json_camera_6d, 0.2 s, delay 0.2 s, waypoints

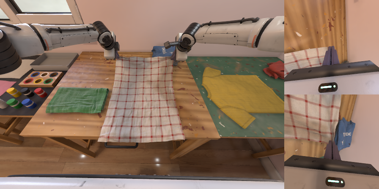R 199 -238 662, 1 -1 100, 1 -100 -1, 2. L -164 -250 670, 1 -1 100, 1 -100 -1, 2. Base. Camera 1303, 0 -63 -77
{"right": {"position": [0.199, -0.238, 0.662], "rotation": [-1.000, -0.012, 0.009, 0.012, -1.000, -0.006], "gripper": 0.002}, "left": {"position": [-0.164, -0.250, 0.670], "rotation": [-1.000, -0.009, 0.006, 0.009, -1.000, -0.005], "gripper": 0.002}, "base": [0.000, 0.000, 0.000]}

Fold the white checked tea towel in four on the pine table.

{"right": {"position": [0.200, -0.256, 0.659], "rotation": [-1.000, -0.012, 0.009, 0.012, -0.999, -0.048], "gripper": 0.001}, "left": {"position": [-0.164, -0.267, 0.667], "rotation": [-1.000, -0.006, 0.003, 0.006, -0.999, -0.050], "gripper": 0.005}, "base": [-0.001, 0.000, 0.000]}
